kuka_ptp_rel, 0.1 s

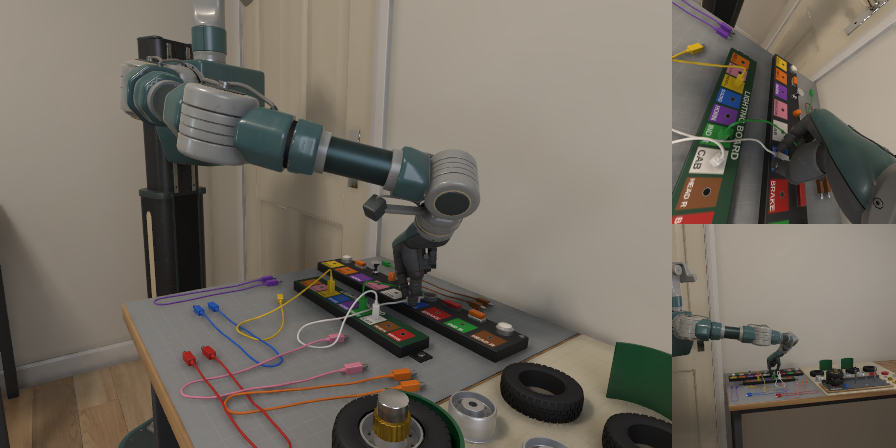R joints 79 25 -93 54 -56 86 69, 583 -79 33, 5 5 -100, -69 72 0, 4, tips 16 33 125, 17 58 126, 7 45 63, -10 43 56, -22 42 51. Torso joints 640. Base. Camera 810 -708 293, -50 84 -21, 86 52 3

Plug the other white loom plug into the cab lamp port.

GRIP(10.2)
SET_middle({middle_x 0.0, middle_y -0.5, middle_z 2.7})
SET_ring({ring_x 0.0, ring_y -0.7, ring_z 2.6})
SET_little({little_x 0.0, little_y -0.1, little_z 1.6})
